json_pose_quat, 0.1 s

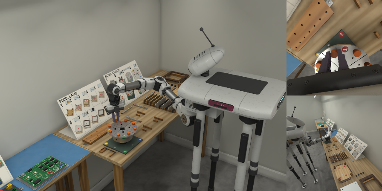R 690 204 998, -1 0 -100, -50 -86 0, 19. Base. Camera -488 1559 2063, 51 -73 -45, -82 -57 -2
{"arm": {"position": [0.690, 0.204, 0.998], "rotation": [0.001, 0.965, -0.261, -0.004], "gripper": 0.019}, "base": [0.000, 0.000, 0.000]}

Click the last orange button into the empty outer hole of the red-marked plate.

{"arm": {"position": [0.690, 0.204, 0.990], "gripper": 0.000}}
